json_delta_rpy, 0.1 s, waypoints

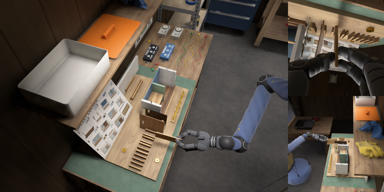R 696 -120 149, 90 13 -41, -20 97 -11, 0, tips 0 -11 176, 15 11 177, -15 12 177. Base. Camera 615 493 1332, 28 -54 -79, -89 -45 -1

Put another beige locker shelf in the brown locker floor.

{"arm": {"position": {"x": -50.7, "y": -33.0, "z": 11.0}, "rotation": {"roll": -7.0, "pitch": -7.2, "yaw": 7.1}, "thumb": {"thumb_x": 0.0, "thumb_y": 26.1, "thumb_z": -14.5}, "index": {"index_x": 0.0, "index_y": -19.5, "index_z": -9.2}, "middle": {"middle_x": 0.0, "middle_y": -20.3, "middle_z": -9.4}}, "base": {"forward": 0.0, "left": 0.1, "turn_left": 0.0}}
